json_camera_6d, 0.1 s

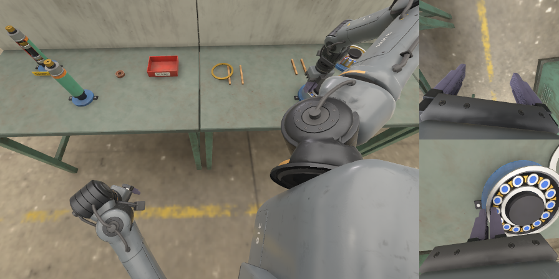R 478 -245 859, 0 44 90, 100 -7 3, 10. L -279 233 611, 0 44 90, -29 86 -42, 94. Base. Head -73 64. Camera 736, 0 -44 -90
{"right": {"position": [0.478, -0.245, 0.859], "rotation": [-0.072, -0.897, 0.435, 0.997, -0.066, 0.028], "gripper": 0.010}, "left": {"position": [-0.279, 0.233, 0.611], "rotation": [0.958, 0.257, -0.125, -0.285, 0.862, -0.419], "gripper": 0.094}, "base": [0.000, 0.000, 0.000], "head": [-1.281, 1.118]}

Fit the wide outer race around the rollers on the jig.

{"right": {"position": [0.478, -0.245, 0.859], "rotation": [-0.081, -0.896, 0.436, 0.997, -0.078, 0.024], "gripper": 0.021}, "left": {"position": [-0.279, 0.233, 0.611], "rotation": [0.958, 0.256, -0.125, -0.285, 0.862, -0.419], "gripper": 0.094}, "base": [0.000, 0.000, 0.000], "head": [-1.281, 1.118]}
